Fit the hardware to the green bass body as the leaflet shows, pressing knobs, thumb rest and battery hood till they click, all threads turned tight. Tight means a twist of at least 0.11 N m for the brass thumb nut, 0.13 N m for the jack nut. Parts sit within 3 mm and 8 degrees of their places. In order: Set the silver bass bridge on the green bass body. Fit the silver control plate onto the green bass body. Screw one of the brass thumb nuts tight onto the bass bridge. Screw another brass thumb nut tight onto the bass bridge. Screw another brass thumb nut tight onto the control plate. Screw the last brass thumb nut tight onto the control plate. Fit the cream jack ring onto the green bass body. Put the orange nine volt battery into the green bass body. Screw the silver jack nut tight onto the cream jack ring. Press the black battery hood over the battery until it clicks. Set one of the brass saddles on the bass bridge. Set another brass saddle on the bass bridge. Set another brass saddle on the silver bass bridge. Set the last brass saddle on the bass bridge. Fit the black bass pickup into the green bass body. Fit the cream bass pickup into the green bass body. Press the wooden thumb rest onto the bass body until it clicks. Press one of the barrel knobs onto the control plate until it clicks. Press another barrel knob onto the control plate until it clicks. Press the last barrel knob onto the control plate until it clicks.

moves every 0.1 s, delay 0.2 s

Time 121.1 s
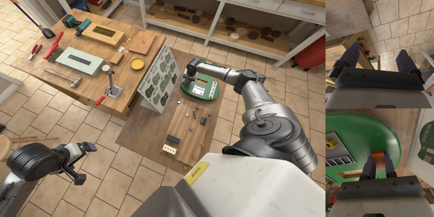C569 R548692383500600500408500540025e599614329 L411627247500600500425500434094e382592172

hold
R500501500500500500510
R500501500500500500508
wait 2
R500500500
hold
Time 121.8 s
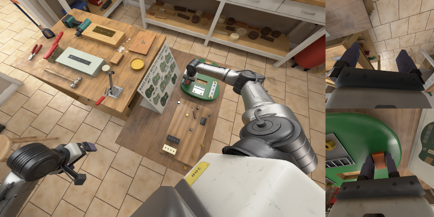C569 R548692383500600500408500539033e599614328 L412627247500600500425500434094e382592172

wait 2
R501491498
R503482494500499500500
R513480479500496500500
R522484461500491500500
R527491450499486500500
R528497447499483500500
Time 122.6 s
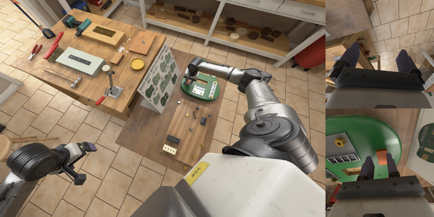C569 R550686379500600501407500537033e606610328 L411627247500600500425500434094e382592172

R528500447499481501500
R529501446500480500500
R529501446500480500500
R529502446499479500500
R528502447499479500500
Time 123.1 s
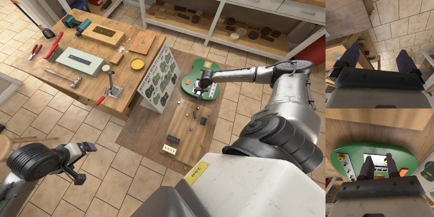C569 R565684352500600501400500507033e624590323 L411627247500600500425500434094e382592172

R528502447499481500500
R528505448499484500500
R525509453500486500500
R517513467500491500500
R509514482499495500500
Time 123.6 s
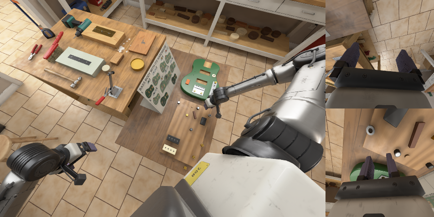C569 R580686323500600500404500471033e628573322 L411627247500600500425500434094e382592172

R504510494
hold
R500500500
hold
hold
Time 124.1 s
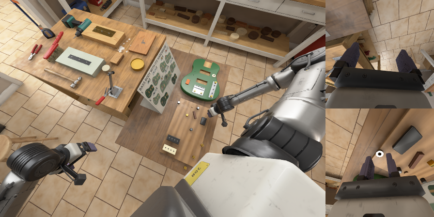C569 R585691313500600500407500462033e629576321 L411627247500600500425500434094e382592172

hold
R500504500
R500508500
R500514500
R500518500
R500516500
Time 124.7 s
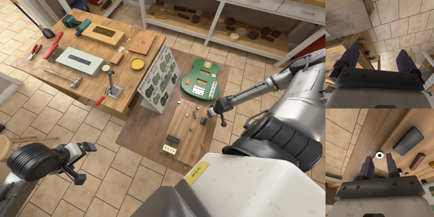C569 R585693313500600500407500462033e629578320 L412627247500600500425500434094e382592172

R500511499
R500505500
hold
hold
R500500500501500500467
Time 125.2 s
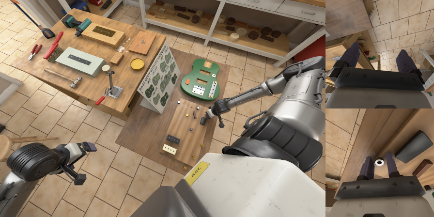C569 R585699313500600500407500462033e629585318 L412627247500600500425500434094e382592172

hold
hold
hold
hold
hold
hold
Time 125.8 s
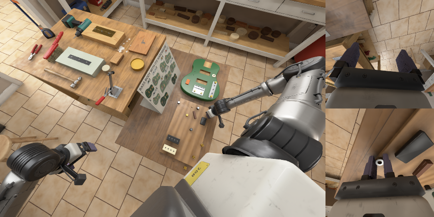C569 R585699313500600501407500462018e629585318 L412627247500600500425500434094e382592172

hold
R500490500
R501480503
R504470517500497500500
R507467531499494500500
